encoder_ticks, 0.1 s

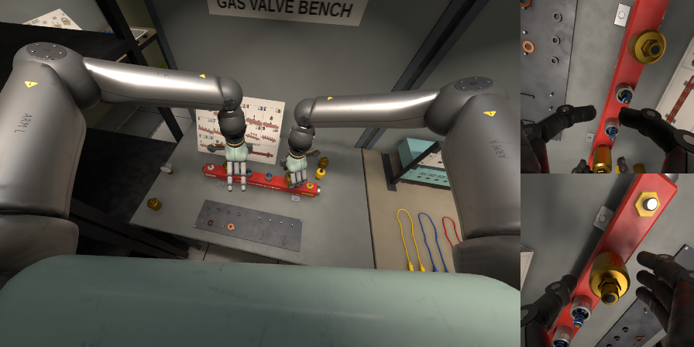R joints 91 22 -113 93 -67 1 -44, 522 -104 122, -1 1 -100, -91 -41 0, 68, tips 0 -44 145, 23 41 147, 0 41 147, -23 41 146. L joints 98 23 -111 99 -70 4 -15, 515 98 179, 0 -1 -100, 100 0 0, 22, tips 0 21 129, 23 -103 129, 0 -19 131, -23 -99 132. Torso joints 893. Base. Head 2 57. Camera 127 3 746, 54 2 -84, 4 -100 0
3089,2302,759,3109,1289,2054,1552,68,0,-44,145,23,41,147,0,41,147,-23,41,146,3162,2310,780,3173,1248,2096,1879,22,0,21,129,23,-103,129,0,-19,131,-23,-99,132,893,0,0,2048,2076,2697

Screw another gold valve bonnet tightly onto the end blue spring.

3117,2293,716,3118,1327,2075,1245,49,0,-34,145,23,29,147,0,30,147,-23,29,146,3161,2310,779,3173,1248,2096,1880,23,0,21,129,23,-104,129,0,-19,131,-23,-103,128,893,0,0,2048,2076,2697
